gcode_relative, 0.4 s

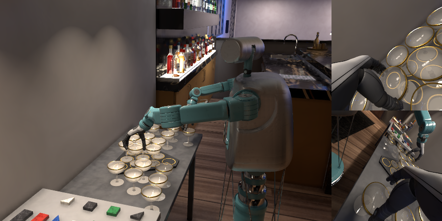R 415 -292 128, 1 0 -100, 26 96 1, 96, tips 15 -9 124, 22 103 125, 4 102 125. L 622 104 129, -1 1 -100, -100 -7 1, 79, tips 15 0 124, 21 -95 125, 4 -93 125. Base. Camera 81 1377 783, 27 -91 -31, -96 -28 1

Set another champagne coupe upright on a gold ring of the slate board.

T1 G91 G1 X-0.1 Y0.1 Z-25.9 A-0.4 B0.2 C0.0 S81.7
T1 M100 (thumb) 0.0 6.1 -0.3
T1 M100 (index) 0.1 -10.2 0.0
T1 M100 (middle) 0.2 -10.1 0.0
T2 G91 G1 X-0.5 Y-1.8 Z-12.9 A0.0 B0.0 C0.0 S64.6
T2 M100 (thumb) 0.1 3.2 0.0
T2 M100 (index) 0.5 -3.3 0.0
T2 M100 (middle) -0.2 -0.9 0.1
